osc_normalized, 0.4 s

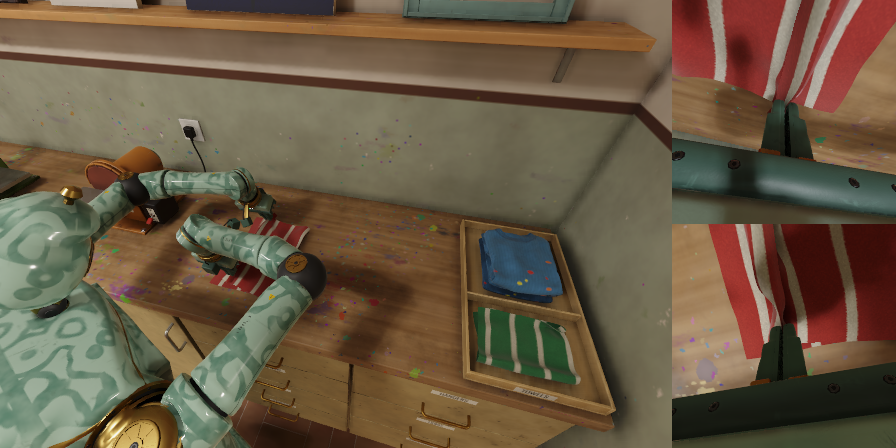R 432 85 43, 23 13 -96, 34 -94 -4, 2. L 657 168 44, 41 7 -91, -34 94 -8, 2. Base. Camera 176 -494 738, 58 45 -68, 61 -80 -1

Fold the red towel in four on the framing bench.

[-0.002, 0.005, -0.006, 0.000, 0.000, 0.000, 0.97, -0.001, 0.007, -0.002, 0.004, -0.004, -0.004, 1.00, 0.000, 0.000, 0.000]
